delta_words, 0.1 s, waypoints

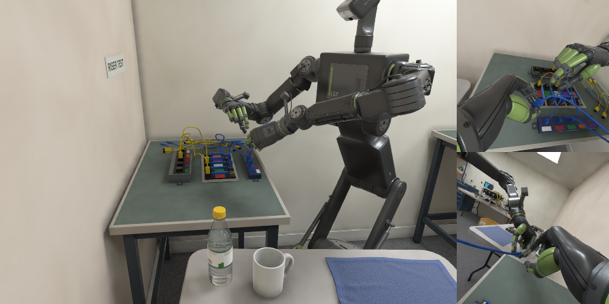R 63 330 1142, 33 77 -55, 16 -62 -77, 16, tips 15 25 124, 15 69 126, 6 43 75, -10 40 66, -21 39 60. L 100 372 1089, -17 67 73, 96 -6 28, 12, tips 15 -31 124, 24 -59 125, 6 -58 125, -10 -43 56, -22 -42 50. Base. Camera 553, 0 35 94, 100 1 0

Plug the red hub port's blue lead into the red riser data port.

R right 3 down 9 near 23 tipnear 5t500500500i500501500m500500500r500500499l500500500 L right 0 tipnear 1 close 12t502487496i499506498m499508497r500500500l501500501 B500499500
